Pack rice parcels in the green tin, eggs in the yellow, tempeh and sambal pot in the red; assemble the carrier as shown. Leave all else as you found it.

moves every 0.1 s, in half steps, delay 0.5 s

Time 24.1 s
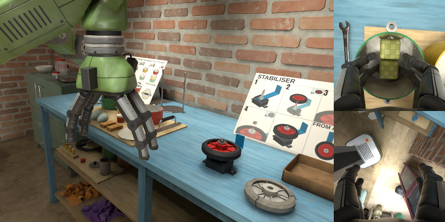C517 R480542346502600504593499464126t518426647i518574647m482574647r482426647e409508326 L433584572517597520575500433056t518536647i518464647m482463647r482536647e413509484

Lm500500501r500499500
Lm500501501
Lm500501501
L499496498m500500501
L497478495m500499500r500501500
L494458490m500499499
L492446490
L496442493
L497448497
L499460498
L498476500
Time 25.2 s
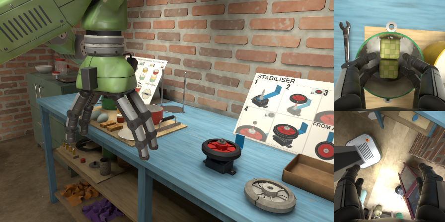C517 R480542346502600504593499464126t518426647i518574647m482574647r482426647e409508326 L432580572517596520575500433056t518536647i518464647m482465648r482535647e413509483

hold
hold
hold
B501499500
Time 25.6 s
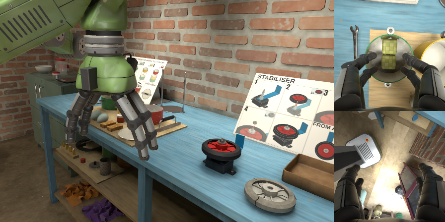C517 R479542346502600504593499464126t518426647i518574647m482574647r482426647e409508326 L432570571517596520575500433056t518536647i518464647m482464647r482536647e412507481

B506493500
B516482500
B527471500
L509492488 B533465500
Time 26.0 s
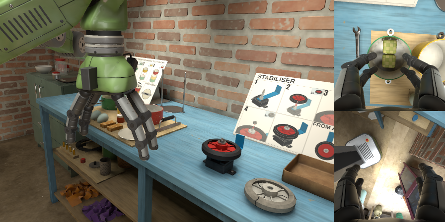C517 R479542346502600504593499464126t518426647i518574647m482574647r482426647e409508326 L432569571517597520575500433056t518536647i518464647m482464647r482536647e412507482

B532465500
B526471500
B516482500
hold
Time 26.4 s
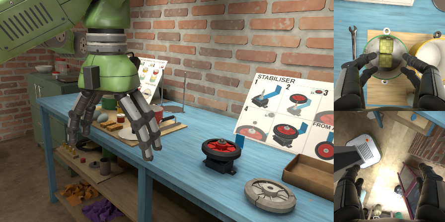C517 R486542339503600504593499464126t518426647i518574647m482574647r482426647e415508319 L439569563518596519575499433056t518536647i518464647m482464647r482536647e418507475

hold
hold
hold
hold
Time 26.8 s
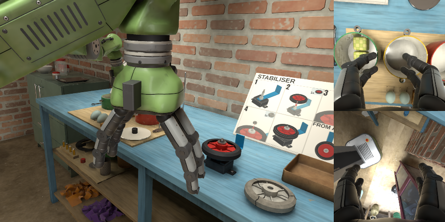C517 R499543325501600505593500464126t518426647i518574647m482574647r482426647e426508307 L451567550517597520575501433056t518536647i518464647m482464647r482536647e430507463

hold
hold
hold
hold
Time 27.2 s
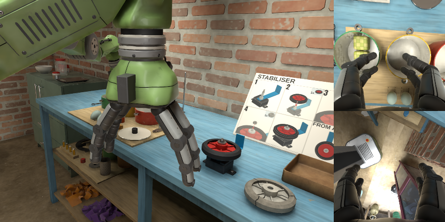C517 R496542329502600504593499464126t518426647i518574647m482574647r482426647e426508308 L448569553518597519575499433056t518536647i518464647m482464647r482536647e430507464

hold
L481500477502500499500t500498500i500503499m500502500r500498500
L463502449505502497500
L445504426505502495500t500493499i500511498m500511498r500490498
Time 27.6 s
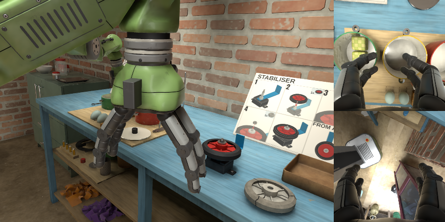C517 R497542327502600504593500464126t518426647i518574647m482574647r482426647e426508307 L450568552517597520575500433056t518536647i518464647m482464647r482536647e430507463

L435504415506502493500t500496500i500503500m500503500r500497500
L428508411506504493500t500494499i500509499m500509499r500491499
L427510413503504495500t500500501i500498501m500497501r500502501
L434510419503502495500
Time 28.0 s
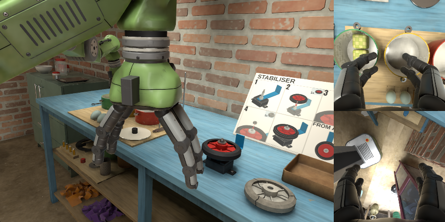C517 R497542328502600504593499464126t518426647i518574647m482574647r482426647e426508307 L446569548518596521574500433053t518535647i518466646m482465647r482535647e428511457

L442510427503502495500
L458506446t500501500m500498500
L473502466500502498500
L487500484i500499500
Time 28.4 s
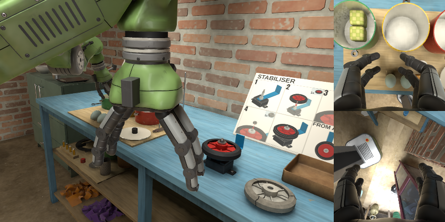C517 R497542328502600504593499464126t518426647i518574647m482574647r482426647e426508307 L430570528524594526573500432042t518530646i518472646m482472646r482528646e422519438

hold
L499500498
L499500498
hold
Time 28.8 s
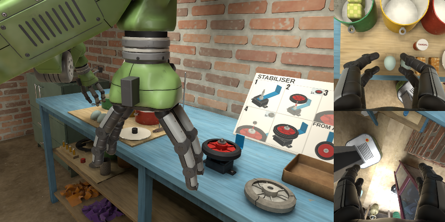C517 R497542328502600504593499464126t518426647i518574647m482574647r482426647e426508307 L422572519526593527572500431046t518531647i518469647m482468647r482531647e420522427

hold
L501524496
L501552496
L501560496
L500552498502498500500
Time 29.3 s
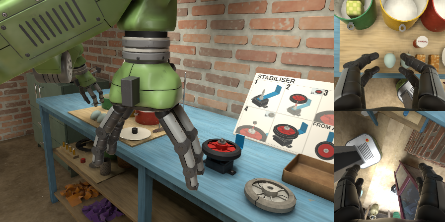C517 R497542328502600504593499464126t518426647i518574647m482574647r482426647e426508307 L422572519526593527572500431047t518531647i518469647m482468647r482531647e420522427

L500544498
L500536498
L499518498
L499504498
